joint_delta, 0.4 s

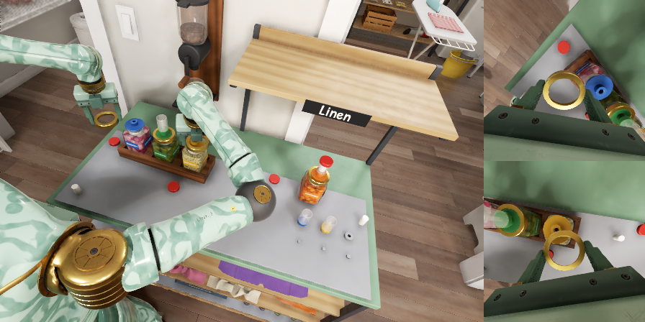R joints 94 49 -67 105 120 -117 71, 546 -229 199, 24 9 -97, 37 -93 0, 73. L joints 126 20 -115 86 142 -91 118, 545 93 191, 1 -1 -100, 54 -84 1, 73. Torso joints 255. Base. Camera -4 -460 802, 65 9 -75, 26 -96 11

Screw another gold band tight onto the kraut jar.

R516435465450455510606490 L501499500501500500501490 B500500500
